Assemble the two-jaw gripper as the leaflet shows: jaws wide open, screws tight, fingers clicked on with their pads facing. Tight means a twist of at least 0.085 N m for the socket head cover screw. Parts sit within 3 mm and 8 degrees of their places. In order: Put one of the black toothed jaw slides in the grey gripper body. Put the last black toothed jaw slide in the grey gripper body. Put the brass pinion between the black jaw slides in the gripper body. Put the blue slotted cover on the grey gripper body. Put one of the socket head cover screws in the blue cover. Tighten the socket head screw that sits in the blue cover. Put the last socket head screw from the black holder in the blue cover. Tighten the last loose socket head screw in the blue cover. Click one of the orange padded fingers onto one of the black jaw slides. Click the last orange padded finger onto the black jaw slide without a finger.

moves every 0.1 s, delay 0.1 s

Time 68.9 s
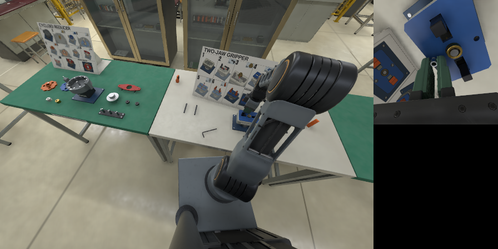C559 R586643356500600500428500431009e556541296

R506500503500560500500
R507500502501560501500
R507500501501559500500
R507500499500559500500
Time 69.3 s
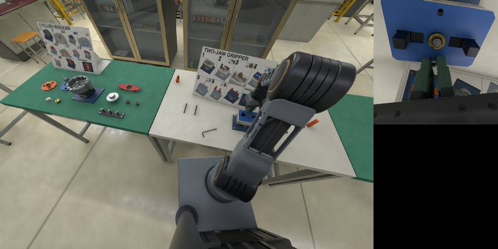C559 R589643357500600500401500513009e558542297

R507500498500560501500
R506500496501560500500
R505500495500559500500
R504500494500559500500
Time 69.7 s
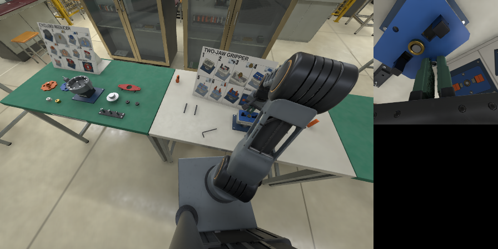C559 R591643355500600500448500586009e558542297

R502500494500560500515
R501500494500560500505
R500500494501555501500
R500500496501534500500
